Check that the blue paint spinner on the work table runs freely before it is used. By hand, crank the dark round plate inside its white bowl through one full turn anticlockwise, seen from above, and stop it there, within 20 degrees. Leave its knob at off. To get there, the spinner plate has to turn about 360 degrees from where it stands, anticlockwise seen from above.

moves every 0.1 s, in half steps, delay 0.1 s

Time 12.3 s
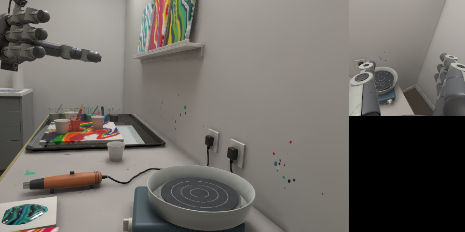C509 R446488382597507478479487403152t500408676i530590678m500590678r470590678e289462433

hold
Rt500509504i500495502m500495502r500495502
Rt500540512i500476509m500476509r500476509
Rt500581510i500449512m500449512r500449512
Rt500611490i500436509m500436509r500436509
Rt500602474i500444502m500444502r500444502
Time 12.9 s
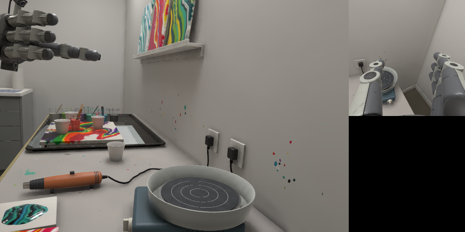C509 R446488382597507478479487403075t500458689i530556689m500556689r470556689e289462433

hold
Rt500533481i500490499m500494500r500490499
Rt500517489i500499499m500490499r500499499
Rt500510491i500495490m500471488r500495490
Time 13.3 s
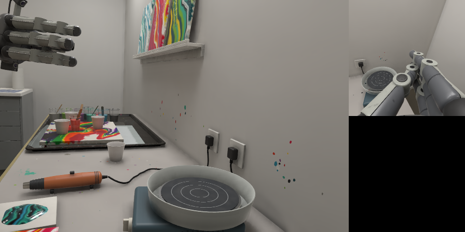C509 R446488382597507478479487403000t500521676i530514689m500537692r470514689e289462433

Rt500492498i500489469m500466467r500489469
Rt500480500i500499451m500477448r500499451
Rt500480501i500508459m500483452r500508459
Rt500480505i500512476m500479461r500512476
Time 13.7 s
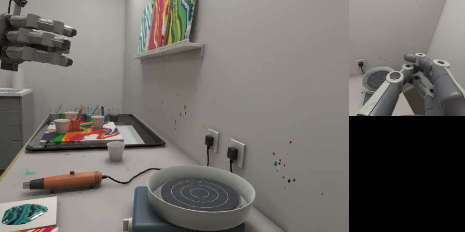C509 R446488382597507478479487403000t500518668i530504648m500535669r470504648e289462433

Rt500492500m500491477
Rt500493500i500504496m500500492r500504496
Rt500496500m500501496
R506502501499498502500t500498501m500499498
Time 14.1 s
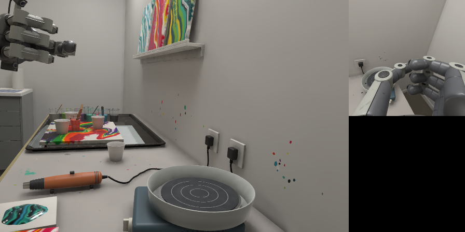C509 R446488382597507478479487403000t500503672i530513633m500516635r470513633e289462433

R517506507498496508500t500498502
R538520514497492517500t500499502
R561536522497488526500
R577550527494484531500m500499500
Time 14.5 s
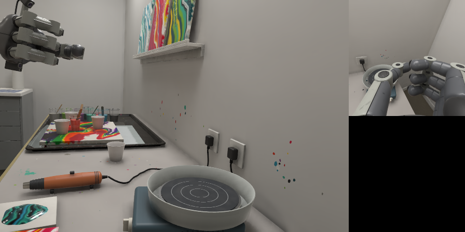C509 R450490384597513481483485403000t500499675i530514632m500516633r470514632e293457429

R579558530493484533500t500501500
R573560529495486529500m500499499
R565556527495486525500t500501500
R556552522497488521500
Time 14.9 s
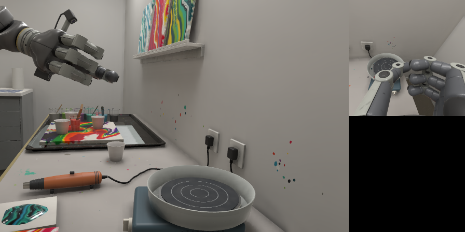C509 R469505391593536491499478402000t500499675i530514632m500515632r470514632e316442409

R540540515497490517500
R525528512499494511500
R519522511500494509500
R520522509500496509500
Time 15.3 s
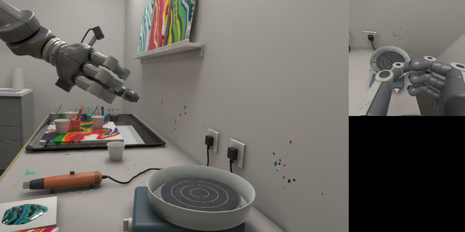C509 R477513394589546496507477403000t500500676i530514632m500515632r470514632e327439401

R521522507498496508500
R520522509498496508500
R518520508500496509500
R518520505501496507500
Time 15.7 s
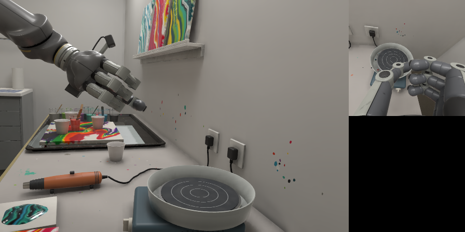C509 R482518396586552498512476404000t500500676i530514632m500515632r470514632e334439397

R515518506499496506500
R514518508499496506500
R515518506499496506500
R516518504499496506500
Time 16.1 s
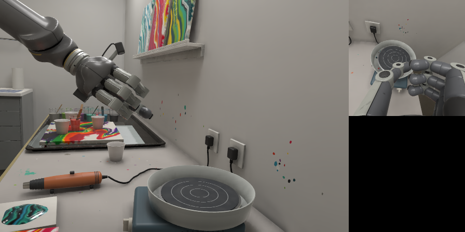C509 R485522397583556499515476404000t500500676i530514632m500515632r470514632e339439395

R515518506499496506500
R514518508499496506500
R514520508501496507500e526506494
R518526508500496509500e532508495
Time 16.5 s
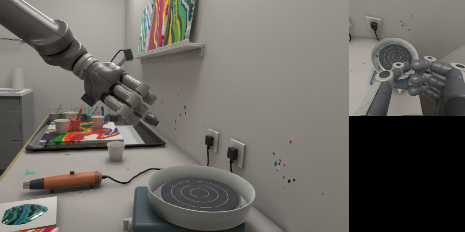C509 R488526399580559501519476405000t500500676i530514632m500515632r470514632e345440392

R522532510499494511500e542510491
R527534508499494511500e546512491
R526536510498494512500e546514496
R527542513498492515500e551520499
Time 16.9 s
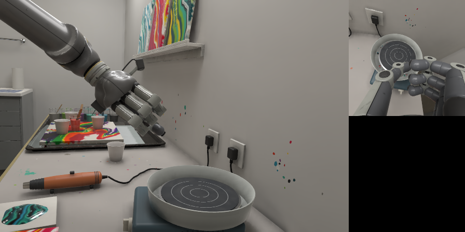C509 R494534401575566503525477406000t500500676i530514632m500515632r470514632e356443391

R539562517497490521500e573532497
R549580518495486525500e592544496
R549580516495486525500e589548497
R534566512497488521500
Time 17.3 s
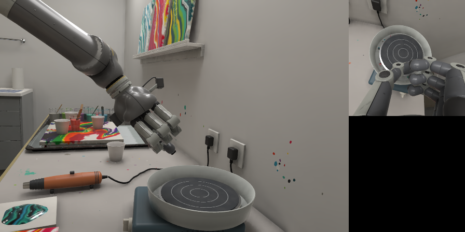C509 R502546404564576506535478409000t500500676i530514632m500515632r470514632e369449391

R520544509498492515500
R511526504500496509500
R503510502
hold
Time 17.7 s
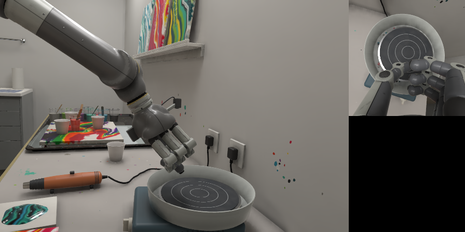C509 R507558406553584509543482412000t500500676i530514632m500515632r470514632e381457391

hold
R500500500
R503506499
R507526499
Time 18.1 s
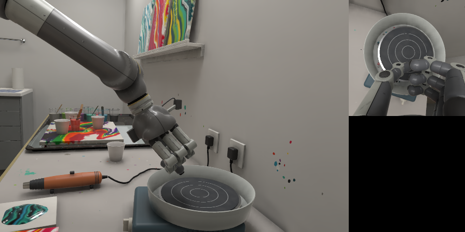C509 R507558406553584509543482412000t500500676i530514632m500515632r470514632e381457390

R510544499
R509552500
R504546500
R500536500
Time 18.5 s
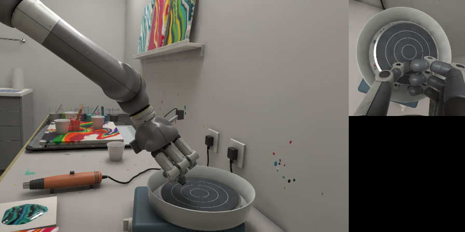C509 R509566406553584509543482412000t500500676i530514632m500515632r470514632e386461391

R499524497
R501512494
R503506486
R509504475t500498502
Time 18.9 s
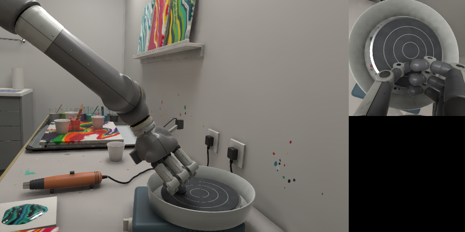C509 R509571406554584509543482412000t500501675i530514632m500515632r470514632e388462391

R517504466
R530504462
R542506462499500502500
R552506472
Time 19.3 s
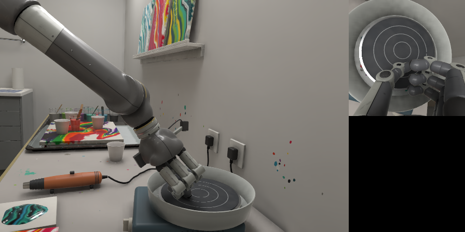C509 R513571400554584509543482412000t500501676i530514632m500515632r470514632e390464387

R558508486t500498501
R558508503
R554508519
R546508533
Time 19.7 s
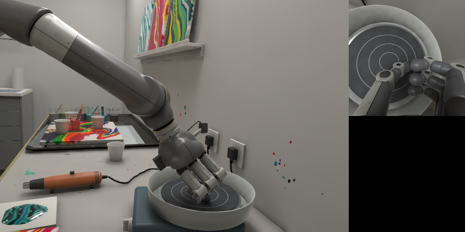C509 R527571398553584509544482412000t500500676i530514632m500515632r470514632e400476387

R536508546
R523506554t500498502
R506506558
R487506559
